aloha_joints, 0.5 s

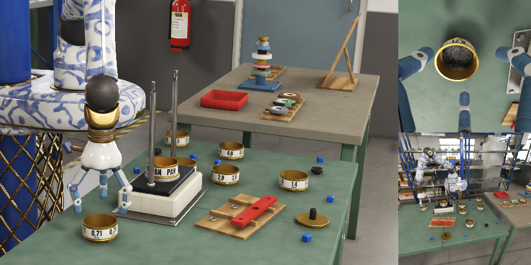R joints 55 49 -2 105 3 26 -110, 305 -374 815, -1 1 -100, 63 78 0, 95, tips 0 -55 146, 48 28 146, -48 28 146. Torso joints 590. Base. Camera 903 -1625 1384, -28 92 -28, 95 30 4
[0.961, 0.858, -0.034, 1.841, 0.051, 0.457, -1.921, 0.67, 0.000, -0.055, 0.146, 0.048, 0.028, 0.146, -0.048, 0.028, 0.146, 0.590, 0.000, 0.000, 0.000]

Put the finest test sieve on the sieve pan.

[0.978, 0.893, -0.028, 1.798, 0.053, 0.452, -1.927, 0.67, 0.000, -0.056, 0.146, 0.048, 0.028, 0.146, -0.048, 0.028, 0.146, 0.590, 0.000, 0.000, 0.000]
